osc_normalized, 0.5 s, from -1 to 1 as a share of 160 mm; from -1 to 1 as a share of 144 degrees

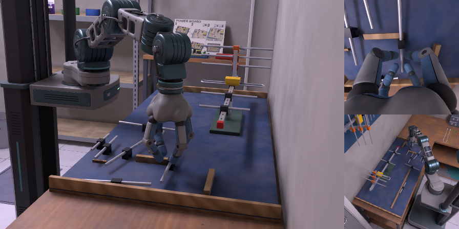R 519 -515 69, 0 0 -100, 68 -73 0, 29, tips 0 -24 157, 24 0 157, 0 24 157, -24 0 157. Base. Camera 696 -1388 445, -18 94 -29, 98 20 3

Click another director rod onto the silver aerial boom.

[0.000, -0.002, -0.086, -0.002, 0.002, 0.012, 0.64, 0.000, 0.000, 0.000, 0.000, 0.000, 0.000, 0.000, 0.000, 0.000, 0.000, 0.000, 0.000, 0.000, 0.000, 0.000]
